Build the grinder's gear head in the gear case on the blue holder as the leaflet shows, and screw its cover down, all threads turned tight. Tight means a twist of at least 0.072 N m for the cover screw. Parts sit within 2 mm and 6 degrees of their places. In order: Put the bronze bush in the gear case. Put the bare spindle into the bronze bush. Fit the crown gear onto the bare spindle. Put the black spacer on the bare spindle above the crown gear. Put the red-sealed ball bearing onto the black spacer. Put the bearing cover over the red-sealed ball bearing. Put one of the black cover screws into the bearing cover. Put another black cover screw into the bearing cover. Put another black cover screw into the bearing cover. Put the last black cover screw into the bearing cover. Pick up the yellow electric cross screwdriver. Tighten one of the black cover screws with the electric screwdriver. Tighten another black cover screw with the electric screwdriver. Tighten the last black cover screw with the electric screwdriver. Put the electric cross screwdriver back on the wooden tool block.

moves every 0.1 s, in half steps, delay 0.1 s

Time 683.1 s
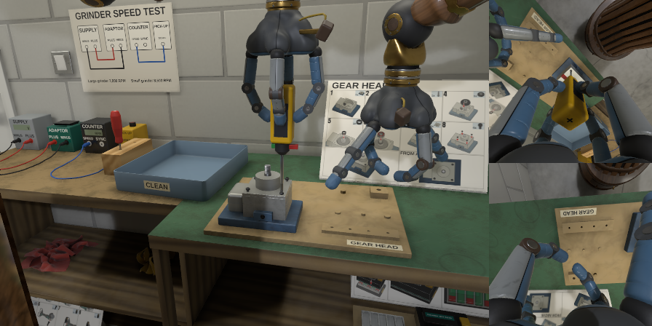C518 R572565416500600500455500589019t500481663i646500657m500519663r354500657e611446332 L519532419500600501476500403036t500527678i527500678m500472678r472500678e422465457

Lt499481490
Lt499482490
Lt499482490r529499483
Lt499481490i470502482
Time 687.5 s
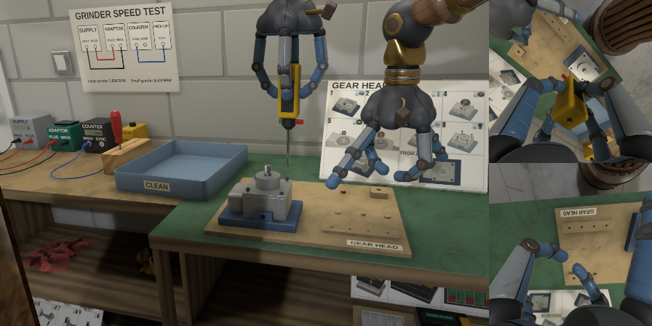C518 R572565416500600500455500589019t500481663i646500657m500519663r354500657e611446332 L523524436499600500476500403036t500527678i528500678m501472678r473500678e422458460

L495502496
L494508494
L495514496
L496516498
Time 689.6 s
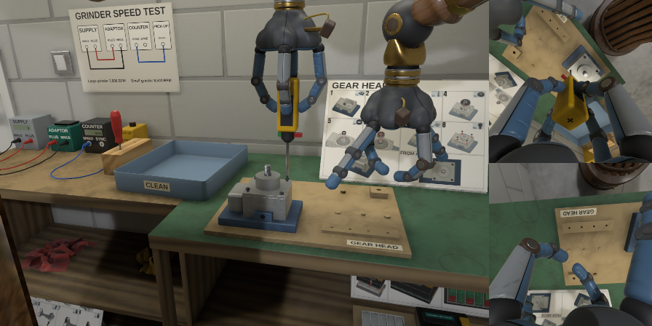C518 R572565416500600500455500589019t500481663i646500657m500519663r354500657e611446332 L523531436499600500476500403036t500527678i527500678m499472678r472500678e421462458

Lt499481490
Lt499481490
Lt499481490i471500483
Lt499481490
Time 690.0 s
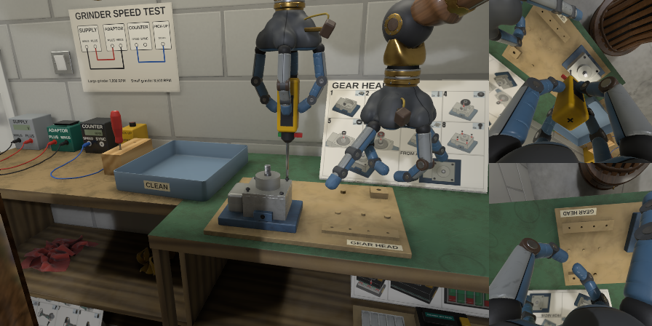C518 R572565416500600500455500589019t500481663i646500657m500519663r354500657e611446332 L523531436499600500476500403036t500527678i527500678m499472678r472500678e421461459

Lt499481490
Lt499481490
Lt499481490
Lt499481490
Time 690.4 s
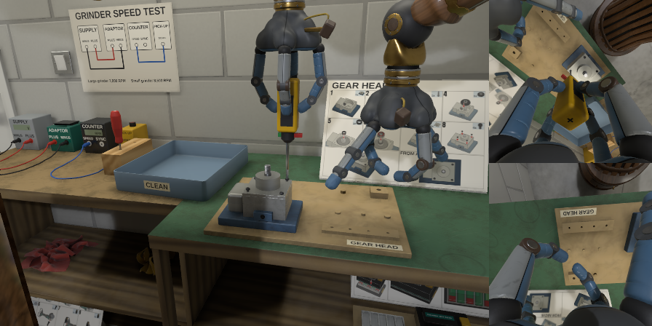C518 R572565416500600500455500589019t500481663i646500657m500519663r354500657e611446332 L523531436499600500476500403036t500527678i527500678m500472678r472500678e421461459

Lt499481490
Lt499481490
L497504499t499481490
Lt499481490
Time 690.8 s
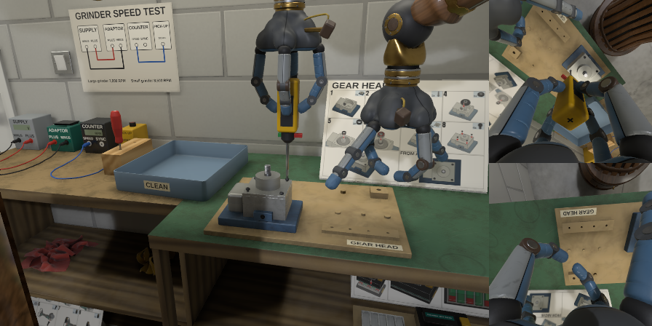C518 R572565416500600500455500589019t500481663i646500657m500519663r354500657e611446332 L523531436499600500476500403036t500527678i527500678m500472678r472500678e421461459

Lt499481490m500527484
L496504498t499481490r529499483
Lt499481490i471501483
Lt499481490
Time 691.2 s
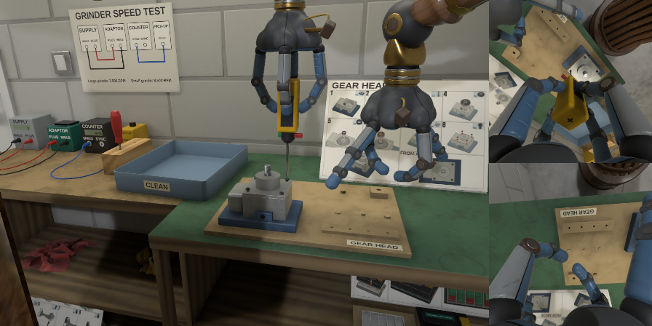C518 R572565416500600500455500589019t500481663i646500657m500519663r354500657e611446332 L523531436499600500476500403036t500527678i527500678m500472677r472500678e421461458

Lt499481490m500527485
Lt499481490
Lt499481490
L497504499t499481490
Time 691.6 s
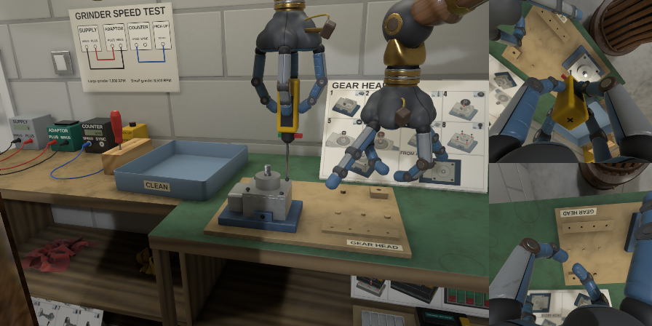C518 R572565416500600500455500589019t500481663i646500657m500519663r354500657e611446332 L523531436499600500476500403036t500527678i527500678m500472677r472500678e421461458

Lt499481490
L496504498t499481490r529500483
Lt499481490
Lt499481490
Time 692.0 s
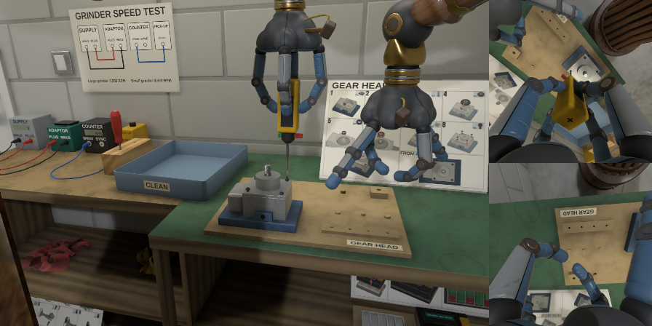C518 R572565416500600500455500589019t500481663i646500657m500519663r354500657e611446332 L523532436499600500476500403036t500527678i527500678m500472677r472500678e421461458

Lt499481490
Lt499481490
Lt499481490
L497506499t499481490
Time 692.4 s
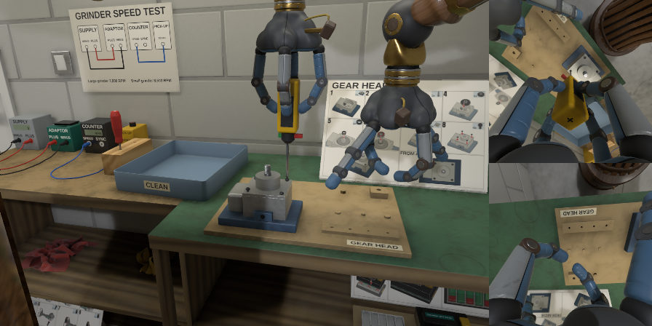C518 R572565416500600500455500589019t500481663i646500657m500519663r354500657e611446332 L523532436499600500476500403036t500527678i527500678m500472677r472500678e421461458

Lt499481490
Lt499481490
Lt499481490
Lt499481490i471500484
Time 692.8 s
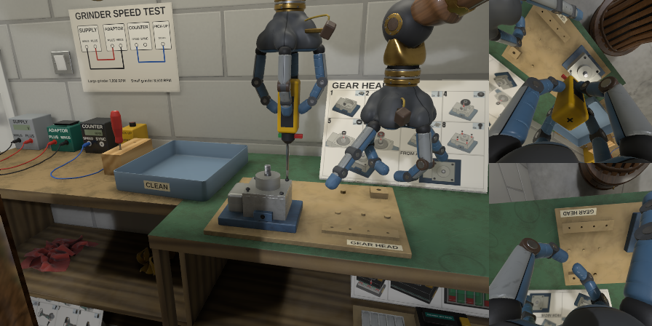C518 R572565416500600500455500589019t500481663i646500657m500519663r354500657e611446332 L523532436499600500476500403036t500527678i527500678m500472677r473500678e422462458

Lt499481490
Lt499481490
Lt499481490
Lt499481490
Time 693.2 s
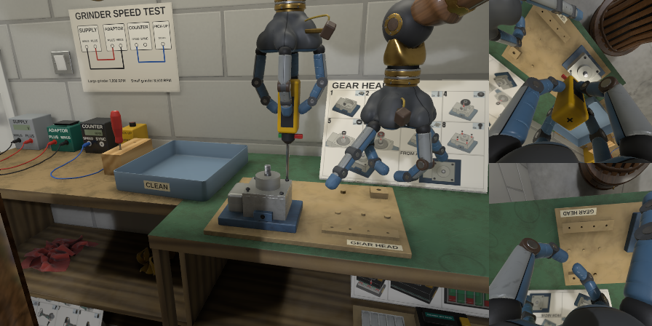C518 R572565416500600500455500589019t500481663i646500657m500519663r354500657e611446332 L523532436499600500476500403036t500527678i527500678m500472677r473500678e422462458

Lt499481490
Lt499481490
Lt499481490
Lt499481490
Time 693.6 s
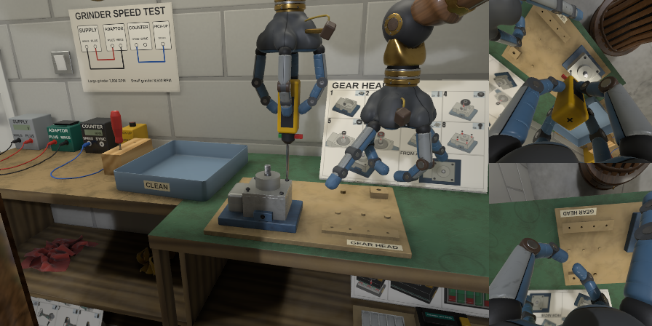C518 R572565416500600500455500589019t500481663i646500657m500519663r354500657e611446332 L523532436499600500476500403036t500527678i528500678m500472677r473500678e422462458

L494506499t499481490
Lt499481490
Lt499481490
Lt499481490
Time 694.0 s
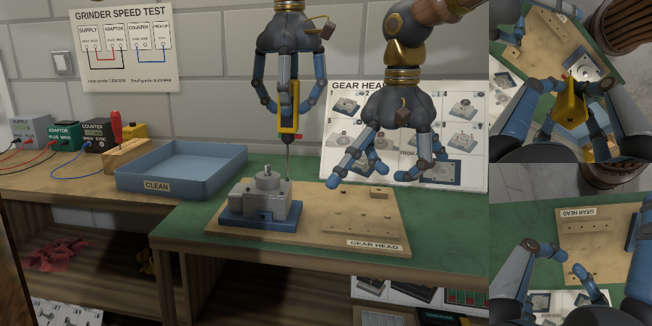C518 R572565416500600500455500589019t500481663i646500657m500519663r354500657e611446332 L523532436499600500476500403036t500527678i527500678m500472677r473500678e421462458

Lt499481490
Lt499481490
Lt499481490
Lt499481490
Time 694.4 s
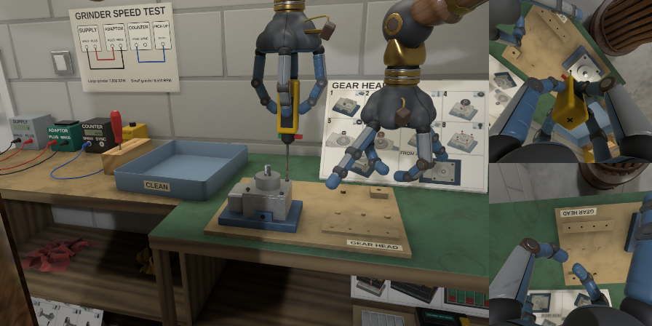C518 R572565416500600500455500589019t500481663i646500657m500519663r354500657e611446332 L523532436500600500476500403036t500527678i527500678m500472677r473500678e421462458

Lt499481490
Lt499481490
Lt499481490m500527485
Lt499481490
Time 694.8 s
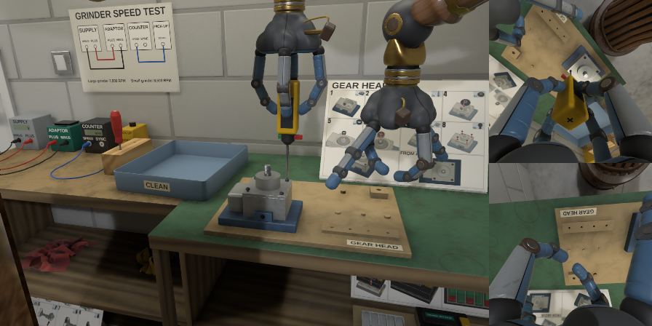C518 R572565416500600500455500589019t500481663i646500657m500519663r354500657e611446332 L523532436499600500476500403036t500527678i528500678m500472677r473500678e421462458

Lt499481490
Lt499481490
Lt499481490
Lt499481490
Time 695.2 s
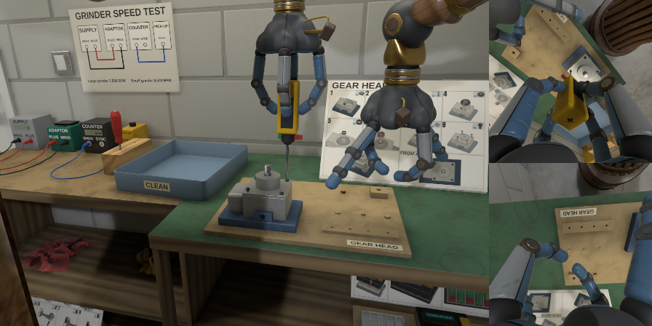C518 R572565416500600500455500589019t500481663i646500657m500519663r354500657e611446332 L523532436500600500477500403036t500527678i527500678m500472677r472500678e421462458

Lt499481490m501527485r530499483
Lt498481490i472502484
Lt498481490m504527485r530497483
Lt498481490i473504484m505527485r531496482
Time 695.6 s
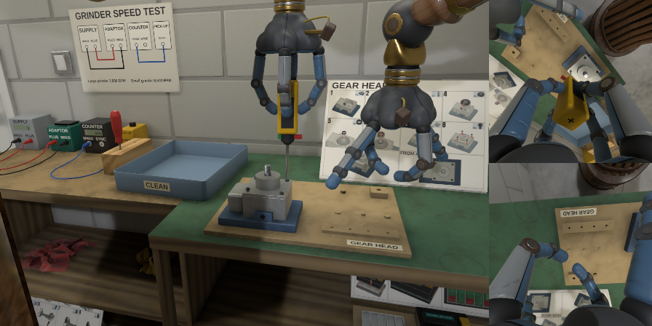C518 R572565416500600500455500589019t500481663i646500657m500519663r354500657e611446332 L523532436499600500477500403036t500527678i526498678m496472677r471503678e421462458

Lt498481490m507527485r531495482
Lt498481490i474506485r531494482
Lt498481490m508527485r531493482
L496498498t498481490i474507485m509527485
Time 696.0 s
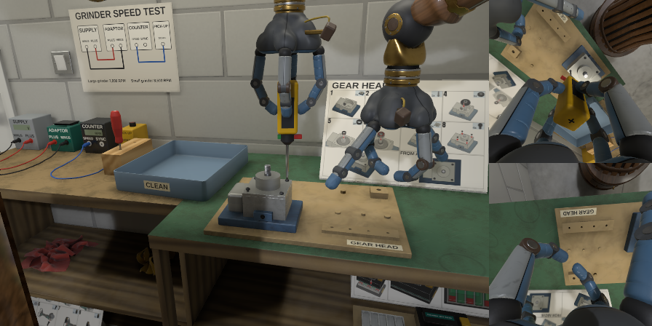C518 R572565416500600500455500589019t500481663i646500657m500519663r354500657e611446332 L523532436499600500478500402035t500527678i526497678m496472677r471503678e421462458

L496494498t498481490r531492482
L497494499499494498500t498481490i474508485m510527485
L497494499499482498500t498481490
L498492497502480499500t498481489r532494481
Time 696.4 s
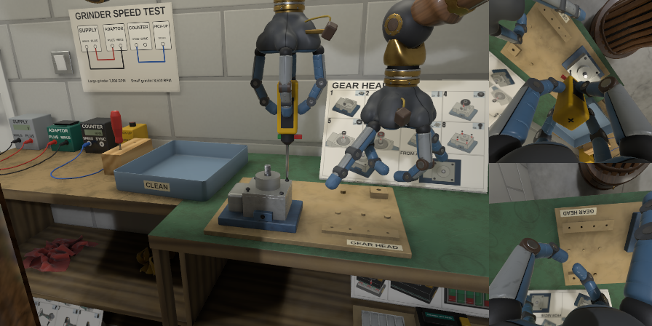C518 R572565416500600500455500589019t500481663i646500657m500519663r354500657e611446332 L523532436500600500483500401036t500527678i527500678m499472678r472500678e421463458

L498492497502480499500t498481490i471504484m503527485r530496482e506498499
L499490498500486500500t498481489i470503483
L497488499500494500500t498481490i470501483r529498483
L496486498t498481490m498527485r528500483
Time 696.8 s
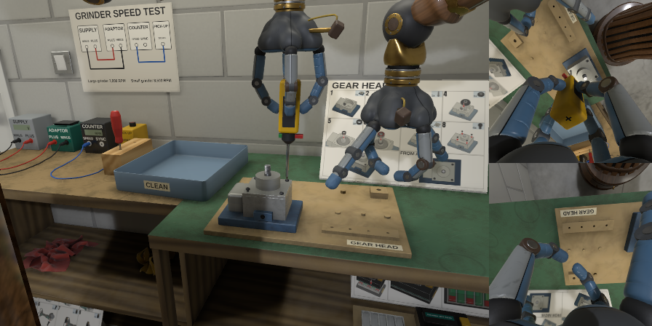C518 R572565416500600500455500589019t500481663i646500657m500519663r354500657e611446332 L523531436500600500497500400036t500527678i529503679m504472678r474497677e421463458

L494482499t498481490i469499483
L494470499t498481490m497527485
L493458497t498481490m497527485r528501484
L481448488500504500500t498481490i469499483
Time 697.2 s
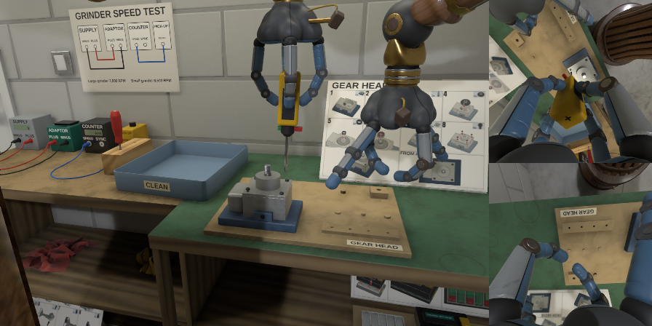C518 R572565416500600500455500589019t500481663i646500657m500519663r354500657e611446332 L523526436500600500497500400036t500527678i529502679m504472678r474498677e421462458

L460446478500510500500t498481490i469498482m497527485r528502483e481476514
L436458465500516500500t499481490m496527485e460484515
L418476455500522500500t499481490e448498511
L420496456498522501500t499481490i469498482e449510506
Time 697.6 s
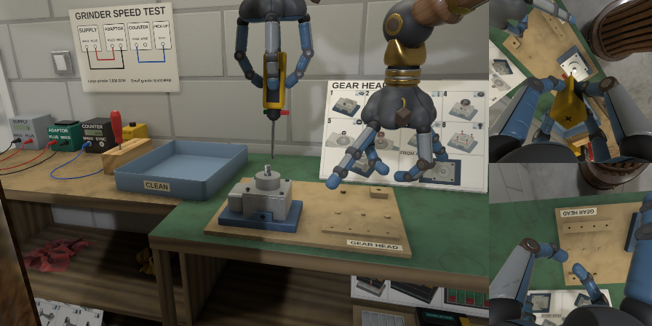C518 R572565416500600500455500589019t500481663i646500657m500519663r354500657e611446332 L513517430501600501487501401036t500527678i529502679m503472678r474498678e415458461

L434514463499516503500t499481490r528502483e461516501
L460530478499510503500t499481490i469498482e475518497
L482536490e487518494
L492524495498502501500e495510496
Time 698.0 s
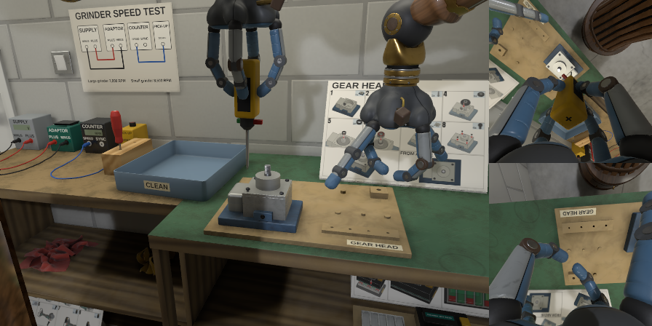C518 R572565416500600500455500589019t500481663i646500657m500519663r354500657e611446332 L501521424500600501477501403036t500527678i528501679m502472678r473499678e405461462

L496508498
hold
L496496498
Lt499481490i469497482m496527485r528503484
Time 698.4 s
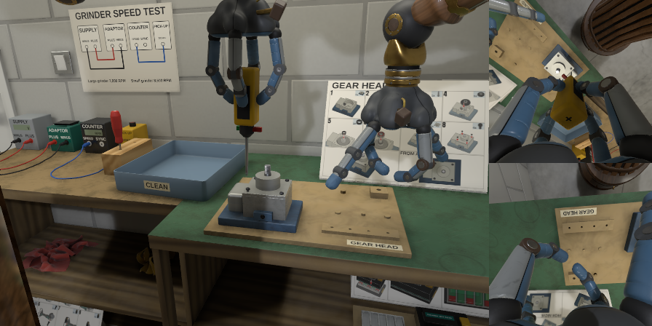C518 R572565416500600500455500589019t500481663i646500657m500519663r354500657e611446332 L501524423500600500476500403036t500527678i528501679m502472678r473499678e405463461

hold
hold
hold
hold
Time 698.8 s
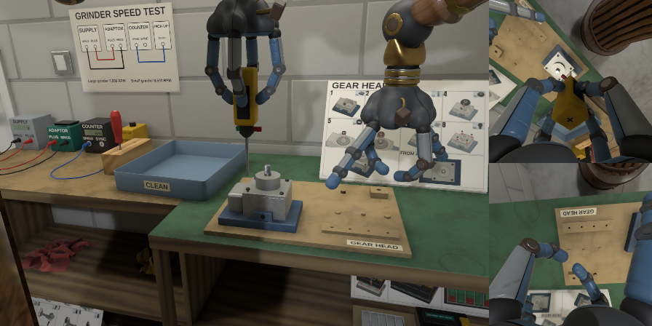C518 R572565416500600500455500589019t500481663i646500657m500519663r354500657e611446332 L501524423500600500476500403036t500527678i527499678m499472678r472501678e405463461

hold
L498502497t499481490i471500483m500527485r530500483
L498508497
L498514497
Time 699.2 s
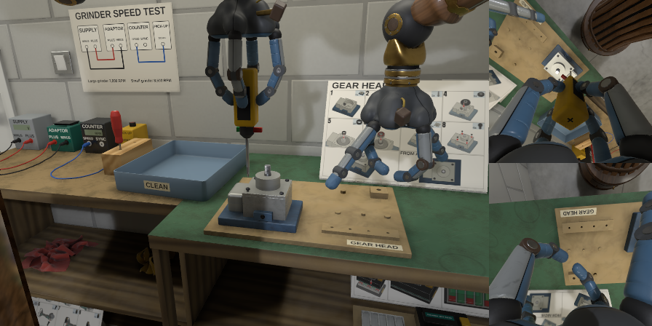C518 R572565416500600500455500589019t500481663i646500657m500519663r354500657e611446332 L501525423500600500476500403036t500527678i527500678m499472678r472501678e405463461

L498516497
L496514498
L496510498
L497506499
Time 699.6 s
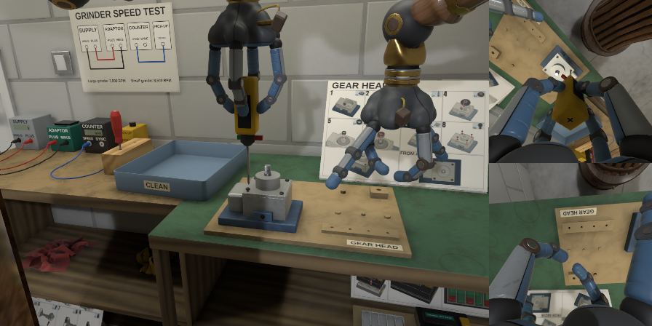C518 R572565416500600500455500589019t500481663i646500657m500519663r354500657e611446332 L501529423500600500476500403036t500527678i527500678m499472678r472501678e405465460

L497502499t499481490m500527485
L497500499t499481490r530500483
L496500498t499481490
L496502498t499481490
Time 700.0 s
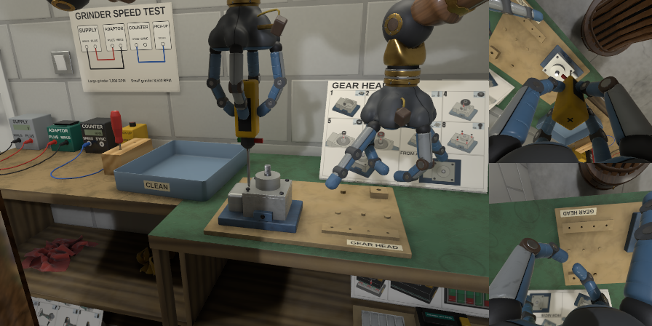C518 R572565416500600500455500589019t500481663i646500657m500519663r354500657e611446332 L502530423500600500476500403036t500527678i527500678m499472678r472500678e404466460

L496502498t499481490
L497502499t499481490
L497504499t499481490r530499483
L496506498t499481490i471500483
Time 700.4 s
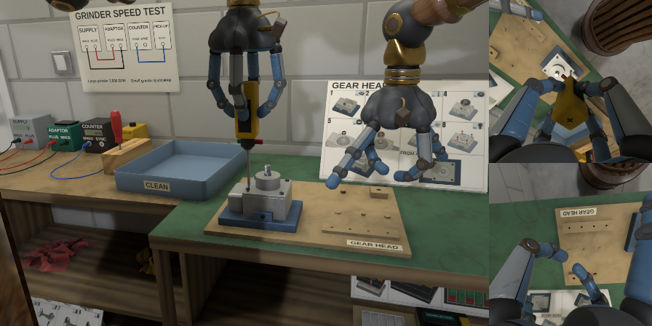C518 R572565416500600500455500589019t500481663i646500657m500519663r354500657e611446332 L501530423500600500476500403036t500527678i527500678m499472678r472500678e404466460

L496508498t499481490m501527485
Lt499481490
L497508499t499481490
Lt499481490
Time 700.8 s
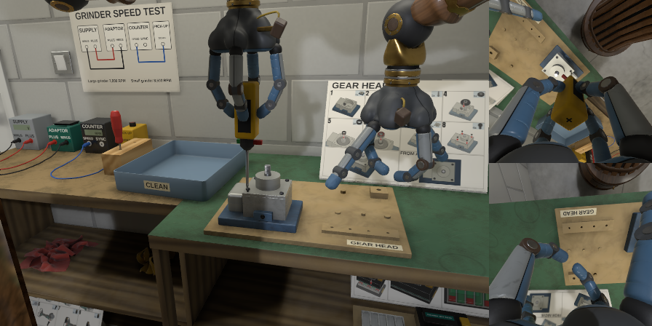C518 R572565416500600500455500589019t500481663i646500657m500519663r354500657e611446332 L501531423500600500476500403036t500527678i527500678m500472678r473500678e404466459

L497508499t499481490m500527485
Lt499481490r529500483
Lt499481490
Lt499481490
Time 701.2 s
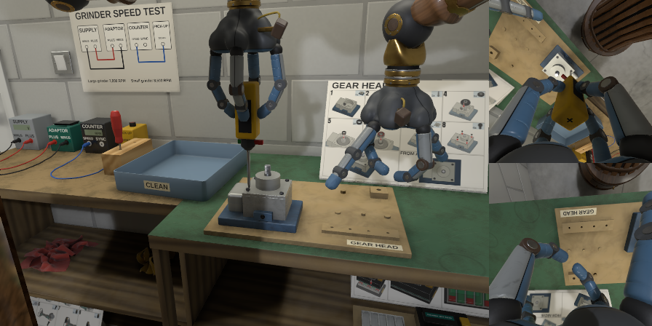C518 R572565416500600500455500589019t500481663i646500657m500519663r354500657e611446332 L502531423500600500476500403036t500527678i527500678m500472678r473500678e405466460

Lt499481490
Lt499481490
Lt499481490
Lt499481490
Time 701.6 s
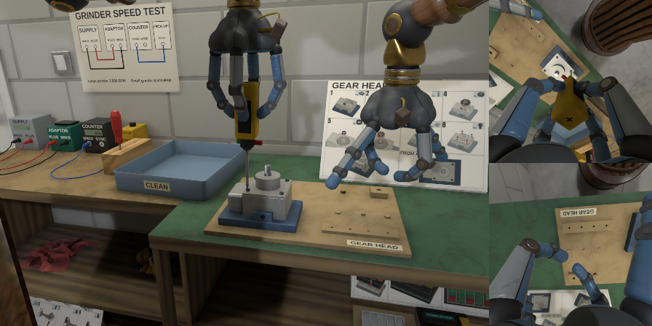C518 R572565416500600500455500589019t500481663i646500657m500519663r354500657e611446332 L501531423500600500476500403036t500527678i527500678m500472677r473500678e404467459

Lt499481490
L494508499t499481490
Lt499481490
Lt499481490
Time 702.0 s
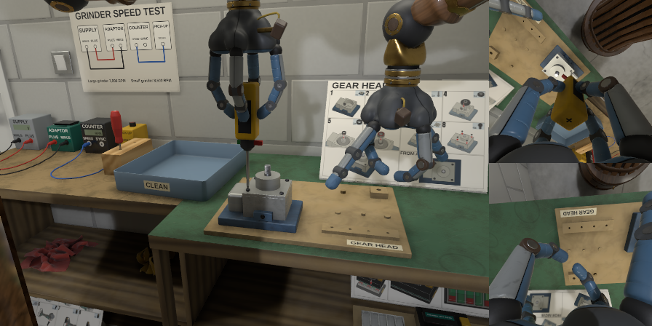C518 R572565416500600500455500589019t500481663i646500657m500519663r354500657e611446332 L501531423500600500476500403036t500527678i527500678m500472678r473500678e404467459

Lt499481490
Lt499481490
Lt499481490r529499483
Lt499481490
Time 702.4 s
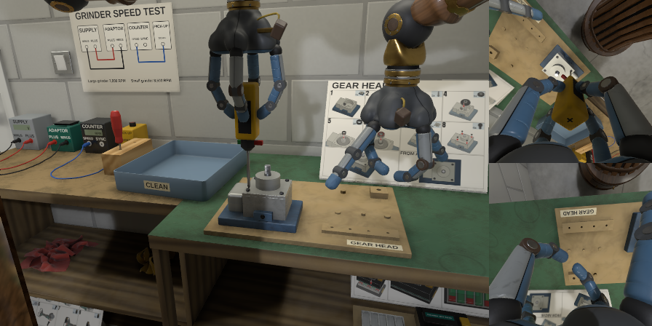C518 R572565416500600500455500589019t500481663i646500657m500519663r354500657e611446332 L502531423500600500476500403036t500527678i527500678m500472678r472500678e404467459

Lt499481490
Lt499481490
Lt499481490
Lt499481490
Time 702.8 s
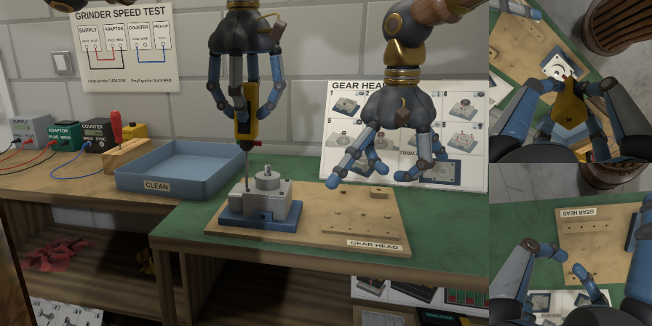C518 R572565416500600500455500589019t500481663i646500657m500519663r354500657e611446332 L501531423500600500476500403036t500527678i527500678m500472678r473500678e404467459

Lt499481490
L496506498t499481490
Lt499481490
Lt499481490
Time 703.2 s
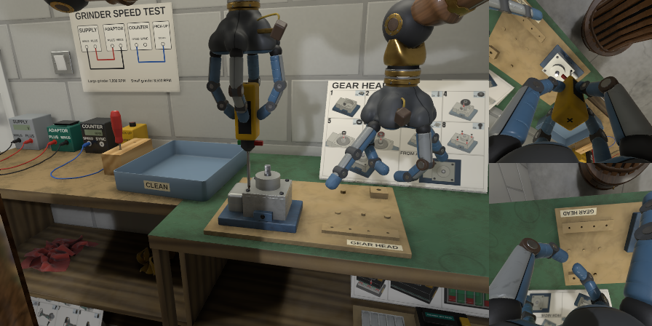C518 R572565416500600500455500589019t500481663i646500657m500519663r354500657e611446332 L501531423500600500476500403036t500527678i527500678m500472678r472500678e404467459

Lt499481490
Lt499481490
L497506499t499481490
Lt499481490
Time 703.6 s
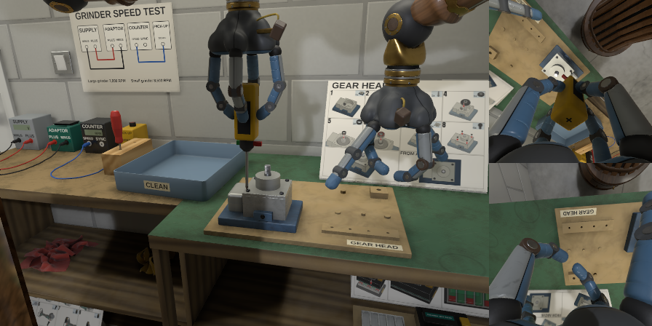C518 R572565416500600500455500589019t500481663i646500657m500519663r354500657e611446332 L501531423500600500476500403036t500527678i527500678m500472678r473500678e404467459

Lt499481490
L496506498t499481490
Lt499481490
Lt499481490
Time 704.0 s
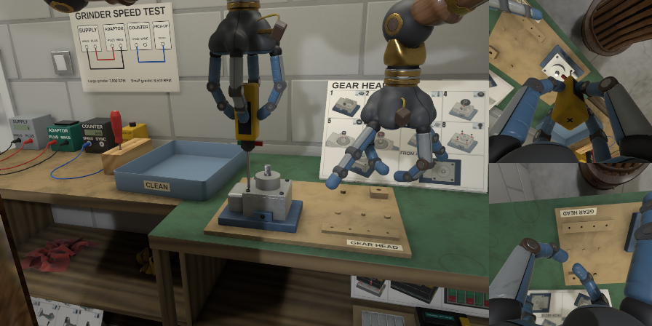C518 R572565416500600500455500589019t500481663i646500657m500519663r354500657e611446332 L501531423500600500476500403036t500527678i527500678m500472678r472500678e404467459

Lt499481490
Lt499481490
Lt499481490
Lt499481490
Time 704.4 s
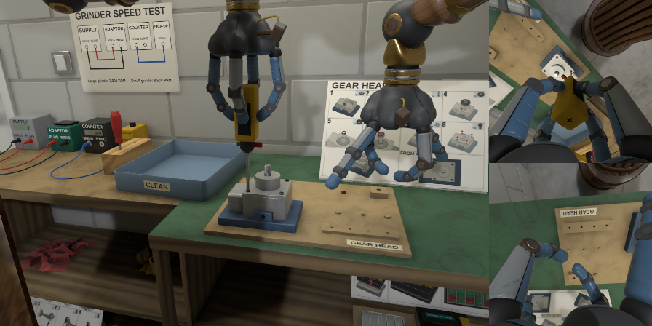C518 R572565416500600500455500589019t500481663i646500657m500519663r354500657e611446332 L501532423500600500476500403036t500527678i527500678m500472678r472500678e404467459

Lt499481490
Lt498481490
Lt498481490
L496504500t498481490
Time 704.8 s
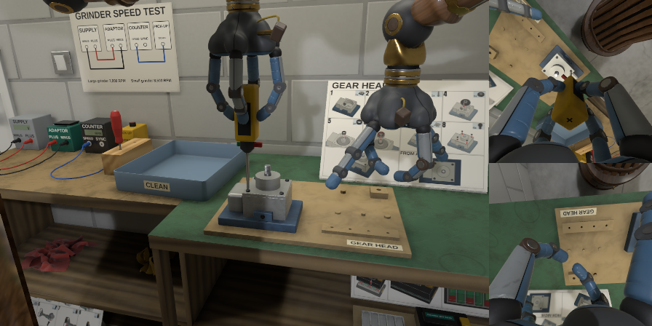C518 R572565416500600500455500589019t500481663i646500657m500519663r354500657e611446332 L501532423500600500476500403036t500527678i527500678m500472678r472500678e404467459

Lt498481490
Lt498481490
Lt498481490i470501483
Lt498481490m501527485
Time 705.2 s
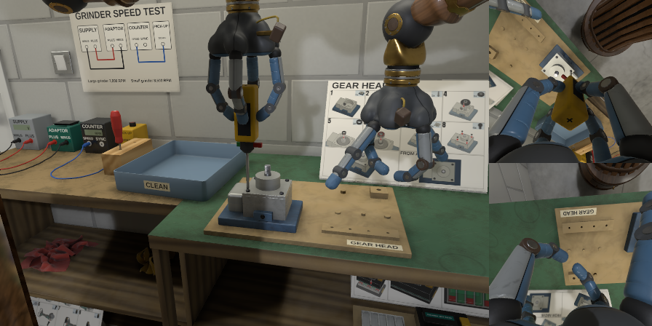C518 R572565416500600500455500589019t500481663i646500657m500519663r354500657e611446332 L501532423500600500476500403036t500527678i527500678m499472678r472500678e404467459

Lt498481490
Lt498481490
Lt498481490
Lt498481490
Lt498481490r529499484
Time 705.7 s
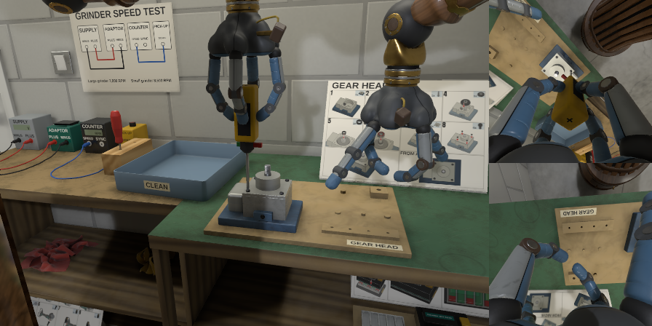C518 R572565416500600500455500589019t500481663i646500657m500519663r354500657e611446332 L501532423500600500476500403036t500527678i527500678m500472678r472500678e404467459

Lt498481490
Lt498481490m502527485
Lt498481490r529497483
Lt498481490
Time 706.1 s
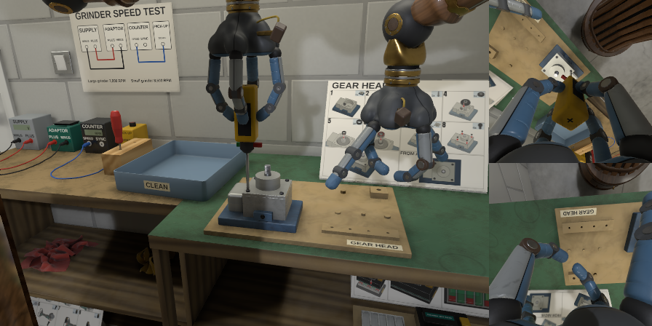C518 R572565416500600500455500589019t500481663i646500657m500519663r354500657e611446332 L501532423500600500477500403036t500527678i527499678m498472678r472501678e404467459

Lt498481490i471503483m504527485
Lt498481490m505527485r530496483
Lt498481490i472504483r530495483
Lt498481490m506527485
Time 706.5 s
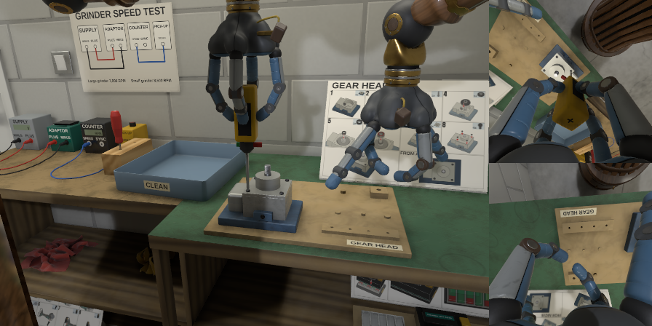C518 R572565416500600500455500589019t500481663i646500657m500519663r354500657e611446332 L501532423500600500477500403036t500527678i526498678m497472678r472502678e404467459

Lt498481490i472505483
Lt498481490
Lt498481490r530494483
Lt498481490m506527485
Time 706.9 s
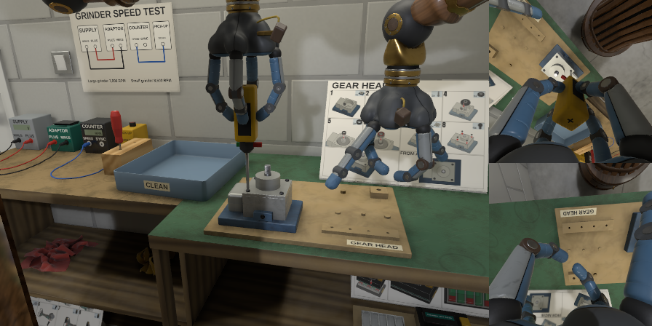C518 R572565416500600500455500589019t500481663i646500657m500519663r354500657e611446332 L501532423500600500477500403036t500527678i526499678m498472678r472501678e404467459

Lt498481490
L498498497t498481490i472505483m506527485
L498494497500498500500t498481490
L497494499500488500500t498481490m506527485
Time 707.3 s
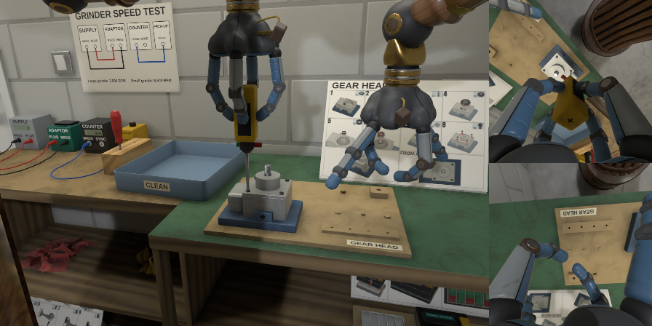C518 R572565416500600500455500589019t500481663i646500657m500519663r354500657e611446332 L501532423499600500478500403036t500527678i527499678m499472678r472501678e404467459

L497492499502480499500t498481490r530495482e502502499
L497492499502478499500t498481490i471504483e502502499
L499492498500480500500t498481490i470503483m502527485r529497483e501504497
L497490499500488500500t498481490i470501483e502500499
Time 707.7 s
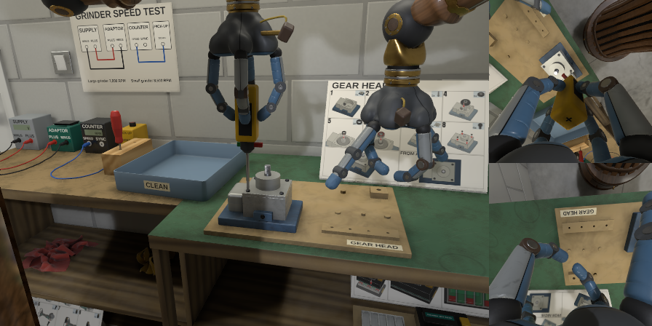C518 R572565416500600500455500589019t500481663i646500657m500519663r354500657e611446332 L501532423499600500493500400036t500527678i529502679m503472678r474498678e404469459

L496490498502494499500t498481490i469500482m498527485r528500484
L496486498t498481490i469499482
L497480499t498481490r528501484
L496472500t498481490i469499482
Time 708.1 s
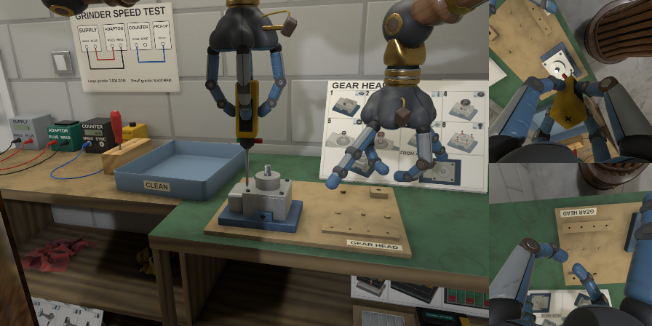C518 R572565416500600500455500589019t500481663i646500657m500519663r354500657e611446332 L501530423500600501497501400036t500527678i529502679m504472678r474498678e404469459

L490470506t498481490m497528485
L476476522500502500500t498481490i469498482r528501484
L462488541t498481490e454486510
L445496563500504500500t498481490r528502484e433484509
